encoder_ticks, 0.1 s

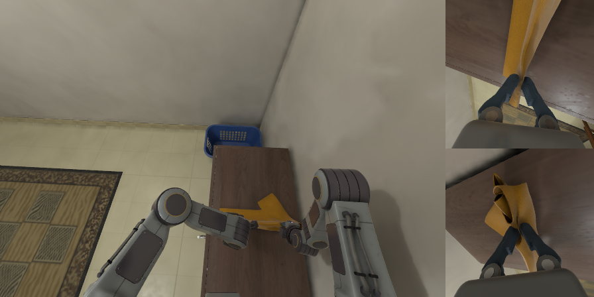R joints 98 4 -11 128 -15 46 81, 234 -268 92, 27 -2 -96, -96 8 -27, 3. L joints 75 -16 59 92 67 31 105, 252 -38 92, 28 -3 -96, -96 8 -28, 4. Torso joints 650. Base. Head 0 63. Camera 223 0 853, 46 0 -89, 0 -100 0
3160,2096,1920,3508,1878,2568,2971,3,2904,1870,2714,3097,2814,2399,3242,4,650,0,0,2048,2048,2764

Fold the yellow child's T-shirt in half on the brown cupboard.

3109,2093,1929,3462,1900,2497,2990,0,2858,1876,2702,3062,2778,2353,3205,0,650,0,0,2048,2048,2764
